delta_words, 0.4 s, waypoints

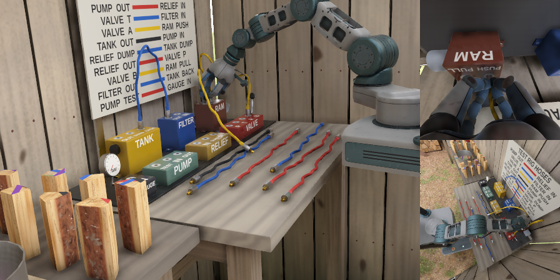R -33 302 1808, -58 78 24, -80 -48 -35, 3, tips 0 -7 156, 8 0 159, 0 15 156, -16 0 155. Base. Camera 445, -2 26 97, 100 7 0

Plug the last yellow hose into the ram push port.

R left 1 down 22 tipnear 1 tipright 1 close 3t500531476i451500451m500457462r542500464 B500500501
